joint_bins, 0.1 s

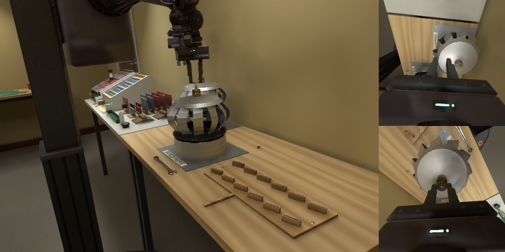R joints 111 8 -109 107 -69 15 133, 385 25 1046, 0 0 -100, -82 58 0, 26. L joints 131 53 -138 96 -73 22 36, 496 358 1088, 0 0 -100, 100 0 0, 22. Torso joints 824. Base. Camera -114 -897 1183, 42 86 -29, 88 -46 -8

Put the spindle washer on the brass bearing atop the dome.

127 127 128 128 128 127 128 36 128 128 128 128 128 128 128 50 128 128 128 128
